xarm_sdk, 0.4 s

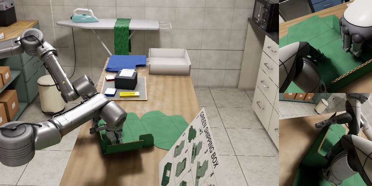R 771 -115 37, 15 0 -99, -2 100 0, 0, tips 17 40 134, 24 56 135, 8 57 137, -12 48 129. L 750 -6 31, -15 -26 -95, -99 3 15, 104, tips 9 11 133, 25 -112 135, 7 -113 136, -10 -111 132. Base. Camera 626 -1158 792, 21 87 -44, 97 -23 1
right.set_servo_cartesian([770.8, -115.2, 37.3, 180.0, 8.5, -178.9])
right.set_gripper_position(1)
right.move_thumb(16.9, 40.5, 133.9)
right.move_index(23.6, 56.4, 134.5)
right.move_middle(7.8, 57.2, 136.9)
right.move_ring(-11.5, 47.9, 129.2)
left.set_servo_cartesian([750.1, -6.4, 31.0, 171.2, -15.4, -89.4])
left.set_gripper_position(850)
left.move_thumb(8.6, 10.9, 132.7)
left.move_index(24.9, -112.4, 134.9)
left.move_middle(7.0, -112.5, 135.6)
left.move_ring(-10.3, -111.2, 132.0)
base.move(0.0, 0.0, 0.0)

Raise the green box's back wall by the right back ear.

right.set_servo_cartesian([771.7, -116.1, 67.5, 180.0, 8.4, -178.9])
right.set_gripper_position(39)
right.move_thumb(16.3, 36.9, 134.1)
right.move_index(23.7, 60.8, 134.8)
right.move_middle(7.9, 61.8, 136.1)
right.move_ring(-11.7, 53.6, 129.1)
left.set_servo_cartesian([749.7, -5.5, 16.5, 169.1, -15.8, -89.0])
left.set_gripper_position(807)
left.move_thumb(10.2, 2.1, 135.4)
left.move_middle(5.2, -114.4, 135.4)
left.move_ring(-13.4, -118.6, 130.6)
base.move(0.1, -0.1, 0.0)
